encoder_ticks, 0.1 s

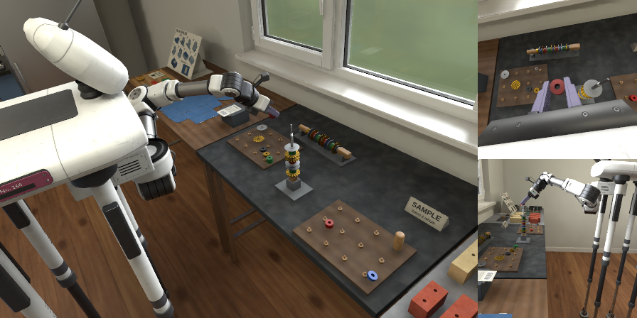R joints -82 104 67 128 101 76 -63, 721 100 309, 68 8 -73, 16 -99 4, 26. Torso joints 690. Base. Camera 167 -838 902, 31 75 -58, 88 -47 -13
1120,3232,2807,3499,3194,2911,1330,26,690,0,0,2048

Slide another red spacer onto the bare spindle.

1172,3261,2787,3505,3180,2915,1325,22,690,0,0,2048
